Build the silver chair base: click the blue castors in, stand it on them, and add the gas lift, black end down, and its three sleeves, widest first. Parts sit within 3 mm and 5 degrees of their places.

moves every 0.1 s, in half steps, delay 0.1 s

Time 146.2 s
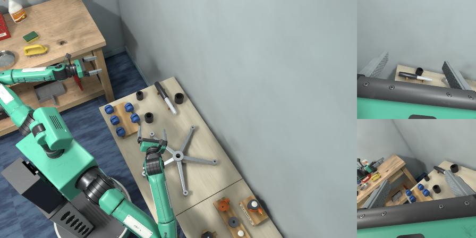C560 R478828427488522597595531504110e501870300 L395845541591507540541484410110e253847504

R498456498e500456500 L498456498e500460500
R498456498e500458500 L498458498e500460500
R498458498e500460500 L498460498e500460500
R498464498e498468500 L498464498e500460500
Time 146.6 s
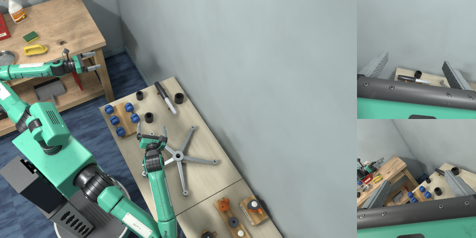C560 R477819427488522597595531504110e501861300 L395836541591507540541485410110e253837504

R498474498e496478502 L498472498e500466500
R498486498 L498486498e500482500
hold
hold
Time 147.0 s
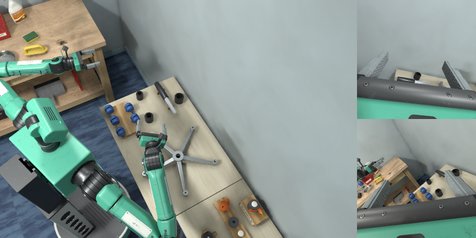C560 R477815427488522597595531504110e501856300 L395832541591507540541485410110e253830504

R500496496
L496496498
hold
R498498498 B500497498
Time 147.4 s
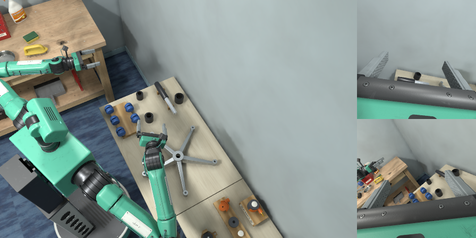C560 R478815427488522597595531504110e501857300 L395832541591507540541485410110e253830504

B499488490
B498475480
B497462470
B496451462
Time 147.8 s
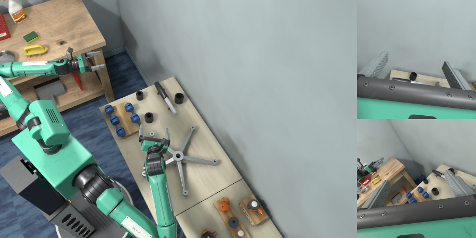C560 R483814418493523597595531500110e502857292 L406832535593507536537484408110e260830504

B494444457
B494440453
B494440452
B494442454
